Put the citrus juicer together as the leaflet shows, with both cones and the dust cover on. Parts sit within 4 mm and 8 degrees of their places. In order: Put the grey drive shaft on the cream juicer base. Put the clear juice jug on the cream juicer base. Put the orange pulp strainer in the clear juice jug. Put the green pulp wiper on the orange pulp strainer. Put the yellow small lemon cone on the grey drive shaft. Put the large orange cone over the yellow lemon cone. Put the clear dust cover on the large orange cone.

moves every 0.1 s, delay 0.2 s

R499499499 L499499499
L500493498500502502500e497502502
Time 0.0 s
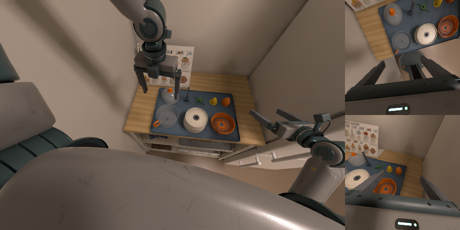C561 R615617322495554584600503504128e605640205 L489595330500600500597500474128e434463323 E515561

L502484497501506504500e494503502
L504471496501511507500e491504503
L506459496502515510500e492505504
L507451496502517512500e496504504
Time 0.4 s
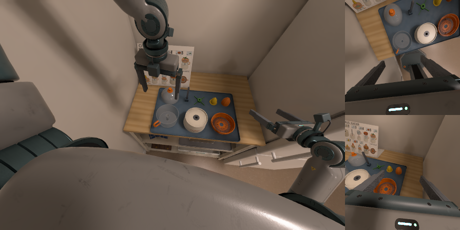C561 R615617322495554584600504504128e605640205 L490592330497600500596503471128e433463323 E515561

L508447495502518514500e506498499
L508445495502519514500e515490491
L509445495502520514500e521484484
L509444495502520514500e524481480
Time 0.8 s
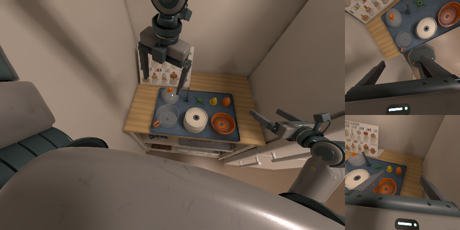C561 R615617322495554584600504504128e605640205 L493574328483598505586518451128e433463323 E515561

L509445495502520514500e525481479
L509444495502519515500
L509445496502519515500
L509444496502519514500
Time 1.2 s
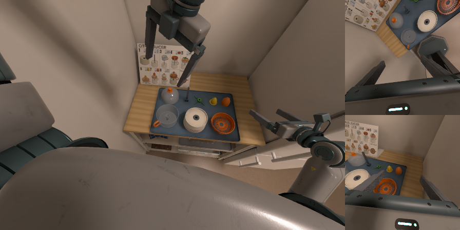C561 R615617322495554584600504504128e605640205 L496557327470594513569531435128e439457316 E515561

L509445496502520514500e523485477
L509444496503520514500
L509444496503520515500
L510444496503519515500
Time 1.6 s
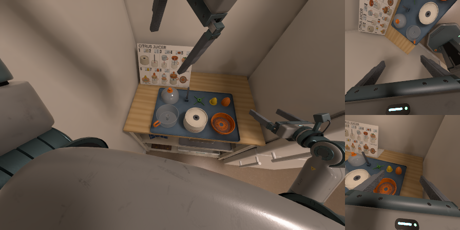C561 R615617322495554584600504504128e605640205 L499539326459588523547542422128e446452309 E515561

L510444497502519514500e520488475
L510444498502519514500e519486471
L510443498503519514500e517487471
L510444497503519514500e517490476
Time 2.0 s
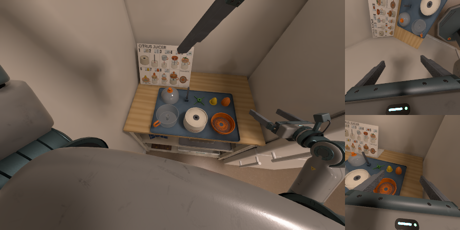C561 R615617322495554584600504504128e605640206 L503521326452581535522549416128e452447301 E515561

L511445496503519514500e515493480
L509452497503517512500e513495484
L507461498502513510500e510497488
L504474499502509507500
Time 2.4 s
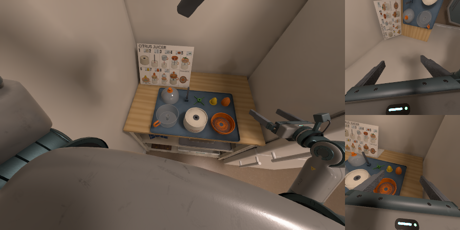C561 R615617322495554584600504504128e605640206 L507503325450572547496553415128e456444294 E515561

hold
hold
hold
L498499499
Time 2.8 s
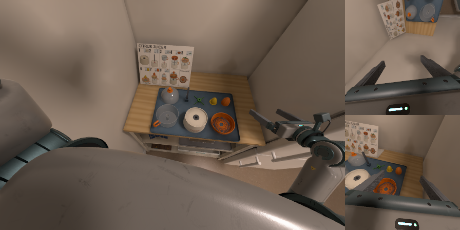C561 R615617322495554584600504504128e605640206 L509497325449568552487554417128e458444291 E515561

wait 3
L497499499
L496499498
hold
L497499498
hold
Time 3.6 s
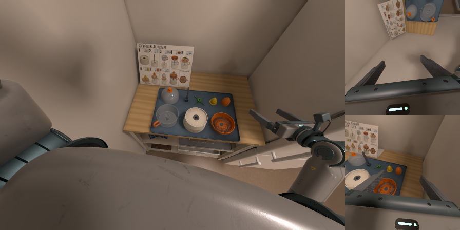C561 R615617322495554584600504504128e605640206 L508497325449568553486554417128e457444291 E515561

hold
B496500502
B486501507
B471502515
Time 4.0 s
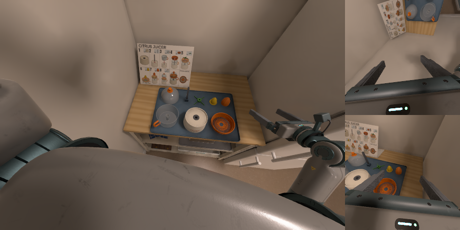C561 R615617322495554584600504504128e605640205 L508497325449568553486554417128e457444291 E515561

B457503522
B447503527
B441503530
B441503530
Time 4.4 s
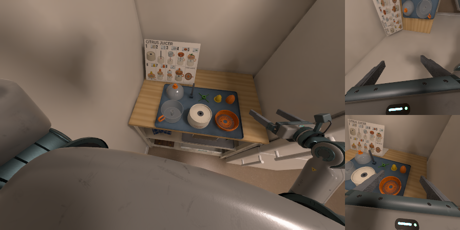C561 R614617321495554584600504504128e604639204 L508496323449568553487554417128e456443289 E515561

B446503528
B455502523
B468502517
B483501509
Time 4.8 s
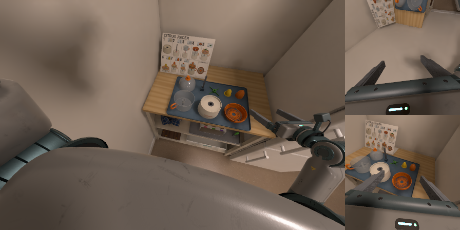C561 R615617322495553584600503504128e606640209 L508496325449568553487554417128e460444295 E515561

hold
hold
hold
hold
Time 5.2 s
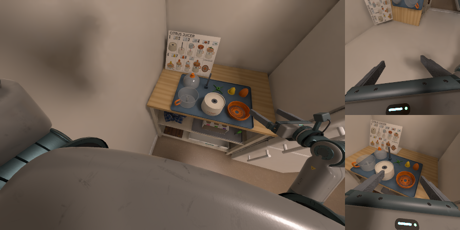C561 R615617322495554584600504504128e605640206 L508496325449568553486554417128e458444292 E515561

hold
hold
hold
hold
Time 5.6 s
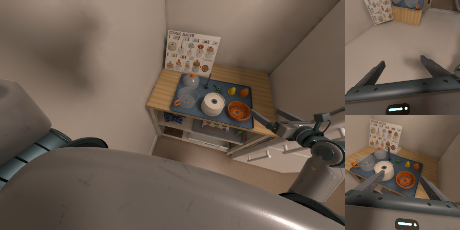C561 R615617322495554584600504504128e605640206 L508496325449568553486554417128e457444291 E515561

hold
hold
hold
hold
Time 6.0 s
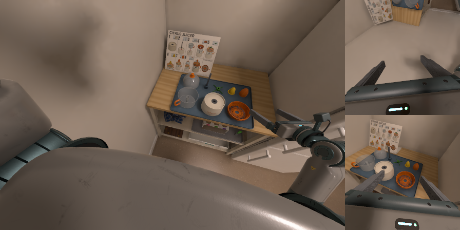C561 R615617322495554584600504504128e605640206 L508497325449568553486554417128e457444291 E515561

E497498
E478488
E449470
E420454
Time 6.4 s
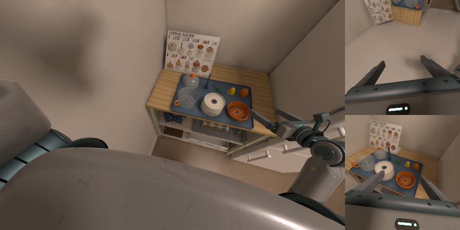C560 R614617323494554584600504505128e605640207 L508496325449568552487554417128e457444291 E514561

E406445
E415451
E443467
hold
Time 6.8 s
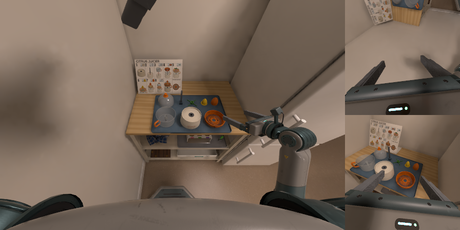C550 R581620349468554578594504535128e608643236 L479500318435568534513554417128e441447270 E496550

hold
hold
hold
hold
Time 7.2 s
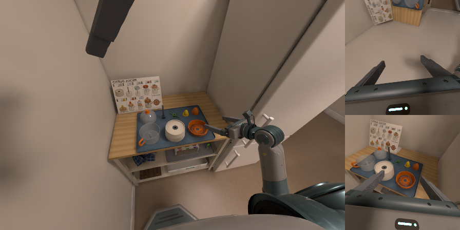C545 R563622358458554573587504548128e606645250 L466502312431568524525554420128e436449260 E488545

hold
R499499499 L499500498
R499502499 L499502498
R499507499e500508501 L499507499e501508502
R499513499e500515501 L499514499e501516501
R499520499e501523502 L499521498e501523501
R499526499e500526500 L499527498e500527502
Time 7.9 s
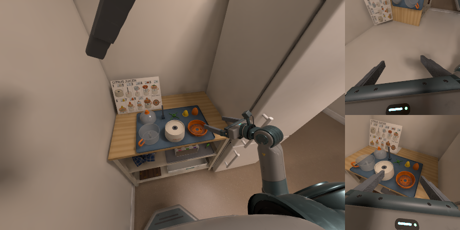C545 R563623358457554573587503549128e606646250 L466502312431568524525554420128e436450260 E488545

R499532499e498529496 L499532498e500529503
R499531498e498529496 L498532498e500529503
R499529498e499528498 L498529498e500528502
R499526498e500527500 L498527498e500528501
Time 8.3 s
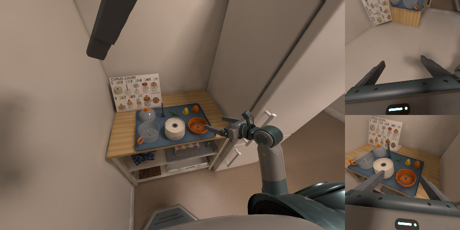C545 R563624358457554573587504549128e605646249 L466503312431568524525554420128e436450260 E488545

R500527499e500528500 L499527498e501528501
R500527499e499528501 L499528498e501528501
R500526499e500528501 L499526498e501528501
R499526499e500528501 L499527498e500528501
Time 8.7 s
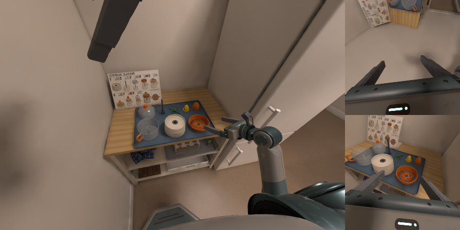C545 R563624358457554573587504549128e605647248 L466504312431568524525554420128e436450260 E488545

R499526499e500528501 L499527498e500528502
R499526499e500527502 L499526498e501528501
R499525499e500527502 L499526499e501528501
R499525499e501527502 L499525499e501528501
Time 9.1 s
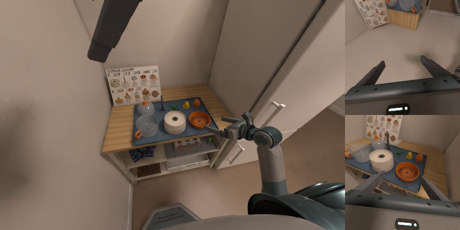C545 R563624358457554573587504549128e605647248 L466504312431568524525554420128e436450260 E488545

R499526499e500527501 L499527499e500528501
R499527499e500527500 L499527498e500528501
R499527499e500527500 L499527498e500528501
R499526498e500528500 L499527498e500528501
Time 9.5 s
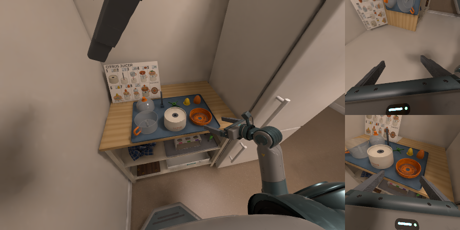C545 R563624358457554573587504549128e605646249 L466504313431568524525554420128e436450260 E488545

R499525498e500528502 L499525498e500528501
R500521498e502527505 L499522498e501528500
R500516499e503522506 L499516498e501523499
Re502514505 L499509499
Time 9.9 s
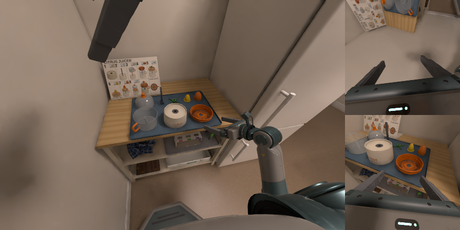C545 R563624358457554573587504549128e605645249 L466504312431568524525554420128e436449260 E488545

hold
R499500499
R499500499
hold
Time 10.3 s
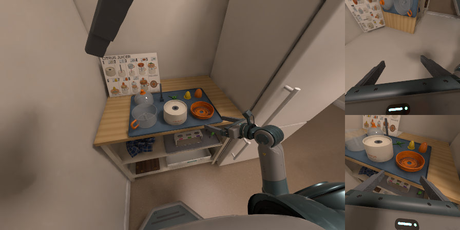C545 R563622358457554573587504549128e606645250 L466502313431568524525554420128e436449260 E488545

hold
R489496506500501500460 L499500498
R478491515499502499460
R463485525499504499460
R454481532498505498460 L498500499
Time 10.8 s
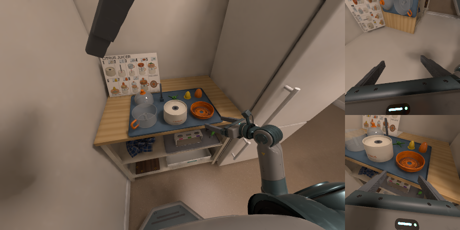C545 R560621360458554573588504548088e604646254 L466502313431568524525554420128e436449260 E488545

R449479536498506498466
R447477538498506498500
R446477538498506499500
R446477538498506499500e455484567
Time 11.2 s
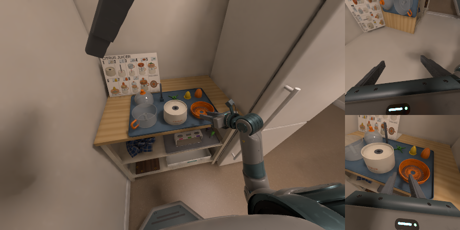C545 R545616371464557574591503542042e592645276 L466502313431568524525554420128e436449260 E488545

R445477537498505499500e472475566
R445477537498505498500e487465567
R446478538498506498500e494458567
R446480538498506498500e494453565
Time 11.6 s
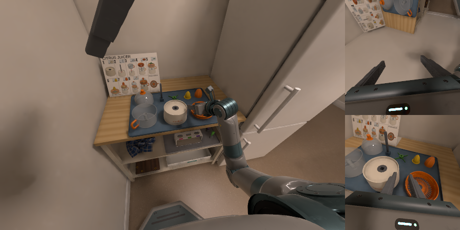C545 R528609384469559575593503536042e581638298 L466502312431568524525554420128e436449259 E488545

R446483538498506499500e495449562
R446487539499505499500e494445559
R445492539498505499500e489445554
R445497539498506499500e481447548
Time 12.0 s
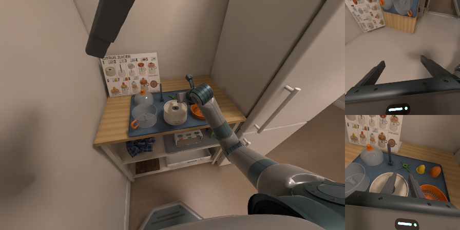C545 R510603397476561575596501529042e578622319 L466502312431568524525554420128e436449259 E488545

R445502539498506499500e474452540
R448506537498505499500e469457533
R456508531498504499500e471467524
R466508523e476476516
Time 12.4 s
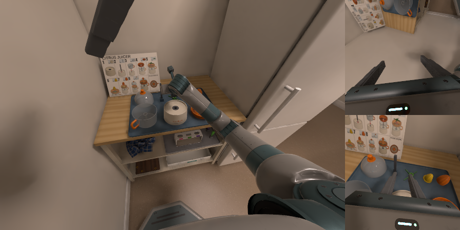C545 R492603410483563575597500522042e571606334 L466502312431568524525554420128e437449259 E488545

R479505513e485486509
R490503505500500501500
R496501500500500501500
hold
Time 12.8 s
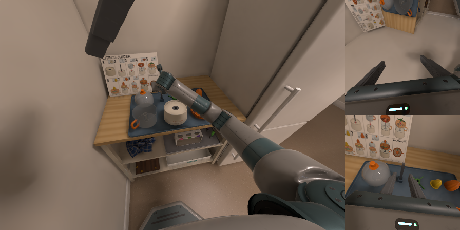C545 R484605416485564575598499520042e565600338 L466502312431568524525554420128e437449259 E488545

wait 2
R500499499
hold
R500498498
hold
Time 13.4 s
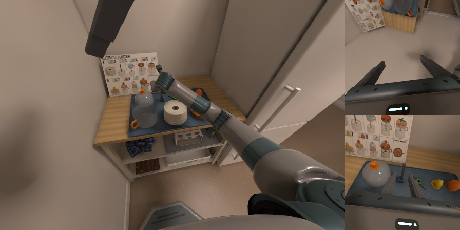C545 R484606416485564575598500520042e564600338 L466502312431568524525554420128e437449259 E488545

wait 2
R498504507e502494503
R497511515e504488506
R496517523e504483509
R495518526e503481509
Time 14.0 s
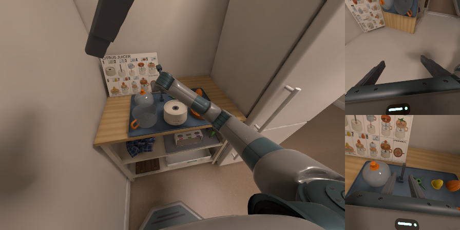C545 R483606417485564575598500520042e565599338 L466502312431568524525554420128e437449259 E488545

R496517525e502481509
R496515522e501482508
R498510514e500487506
hold
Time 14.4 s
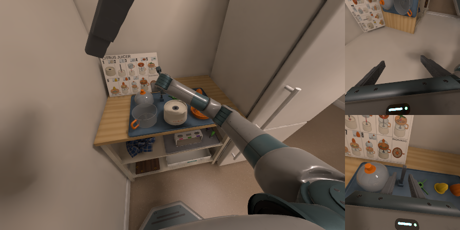C545 R482612425485565575598500520042e566594341 L466502312431568524525554420128e437449259 E488545

hold
hold
hold
R499499499500500500460
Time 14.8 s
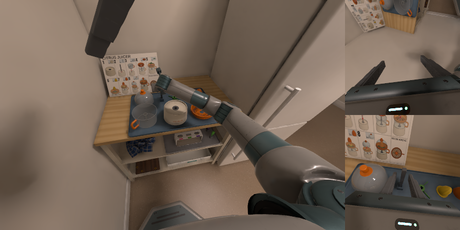C545 R482615428485564575598500520042e566590342 L466502312431568524525554420128e437449259 E488545

R499499499500500500460
R499499499500500500460
R500498499500500500488
hold
hold
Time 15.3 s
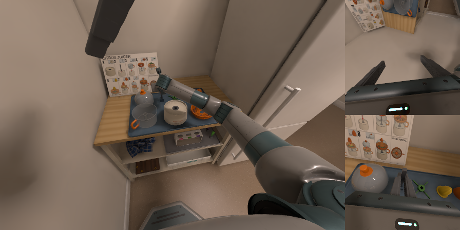C545 R481615429485565575598500520011e566590342 L466502312431568524525554420128e437449259 E488545

R499492499e501491504
R499481499e503479508
R501468496e505473510
R505459489e508473509
R512457478
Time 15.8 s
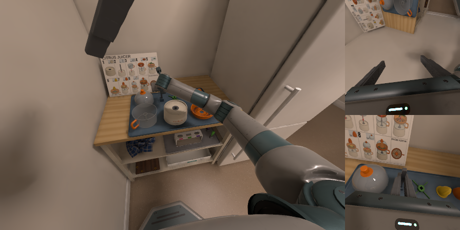C545 R481611429485564575598500520011e567585344 L466502312431568524525554420128e437449259 E488545

R519459465
R526465454
R530469448
R532474445
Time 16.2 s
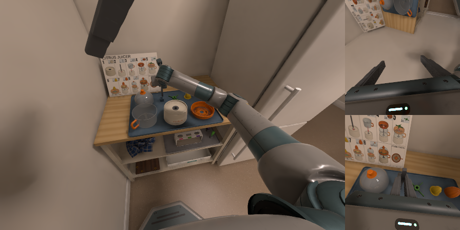C545 R484600423485564575598500520011e571581345 L466502312431568524525554420128e437449259 E488545

R533478444e535489496
R533484442e538481496
R533490442e541473496
R530496447e535478495
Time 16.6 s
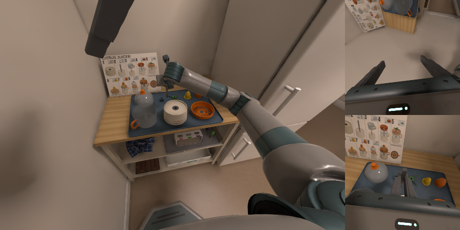C545 R495590404484564575598500520011e586577344 L466502312431568524525554420128e436449259 E488545

R524500457e528483495
R516502470e518489496
Re510493498
hold
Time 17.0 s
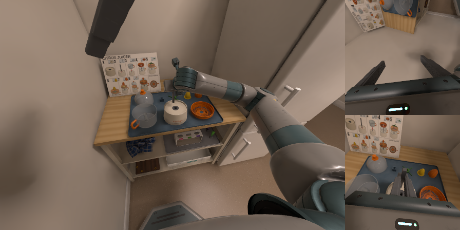C545 R505589388484564575598500520011e596571342 L466502312431568524525554420128e436449259 E488545

R500500497
hold
hold
hold
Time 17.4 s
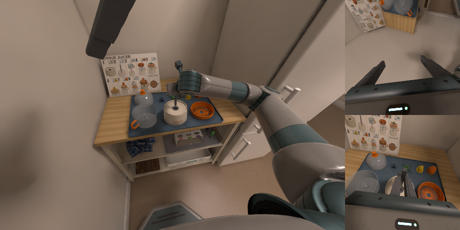C545 R506589386485565575598500520011e597570342 L466502312431568524525554420128e436449259 E488545

hold
R498499498
hold
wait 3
R500505498
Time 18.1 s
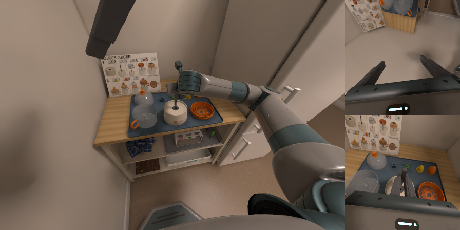C545 R506590385485565575598500520011e597570342 L466502312431568524525554420128e436449259 E488545

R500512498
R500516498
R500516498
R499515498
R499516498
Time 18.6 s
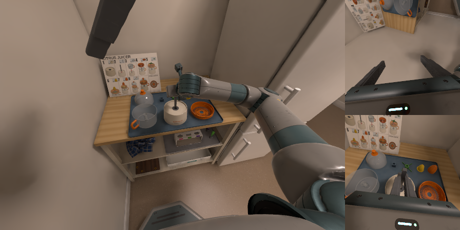C545 R506593385485565575598500520011e597573341 L466502312431568524525554420128e436449259 E488545

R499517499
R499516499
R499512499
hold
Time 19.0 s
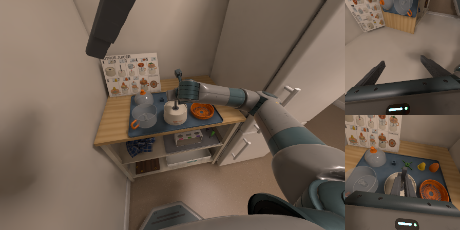C545 R506598385485565575598500520011e598576340 L466502312431568524525554420128e436449259 E488545

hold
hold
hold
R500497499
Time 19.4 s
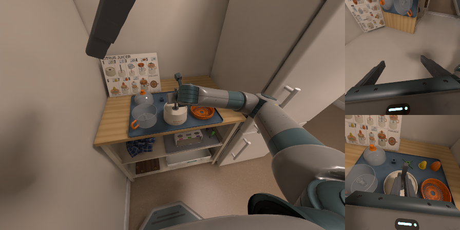C545 R506601385485565575598500520011e598578340 L466502312431568524525554420128e436449259 E488545

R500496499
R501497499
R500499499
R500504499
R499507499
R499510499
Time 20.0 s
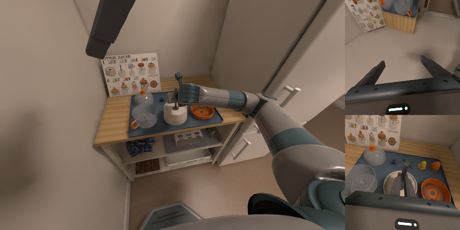C545 R507601385485565575598500520011e598578339 L466502312431568524525554420128e436449259 E488545

R499511498e501503499
R500510498e501504498
R500508498e501502499
R500505499e500504498
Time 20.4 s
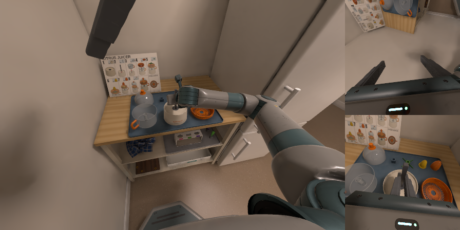C545 R506604385485565575598500520011e599579339 L466502312431568524525554420128e436449259 E488545

Re499501500
hold
hold
hold
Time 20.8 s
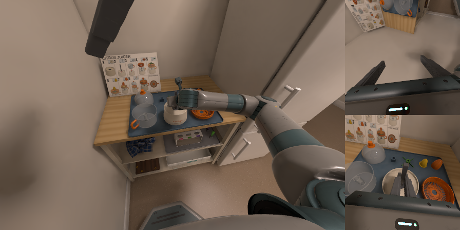C545 R507606385485565575598500520011e599580338 L466502312431568524525554420128e436449259 E488545

R499499498500500499527
hold
hold
hold
hold
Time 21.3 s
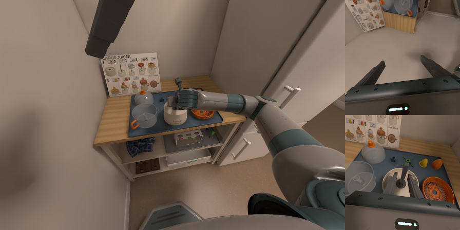C545 R507606385485565575598499520038e599580339 L466502312431568524525554420128e436449259 E488545

hold
hold
R500485496500500500508
R500470493
R500451489e495470511
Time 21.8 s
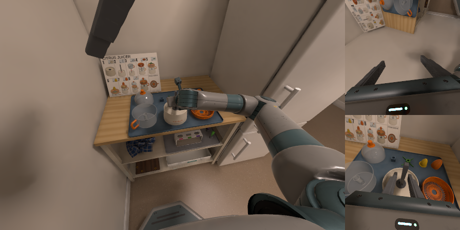C545 R507606385486565575598499520039e599580339 L466502312431568524525554420128e436449259 E488545

R497442486e493450515
R485441484499502500500e479434520
R469449482498504500500e464424523
R452469483497505500500e443428523
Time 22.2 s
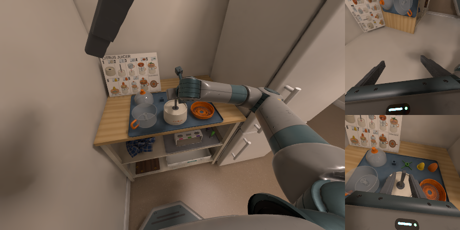C545 R506591382485565575598499520046e597571341 L466502312431568524525554420128e436449259 E488545

R440489485497506499500e430434518
R436508487497507499500e425446513
R436520488497507499500e423455507
R441531488497506500500e427479503
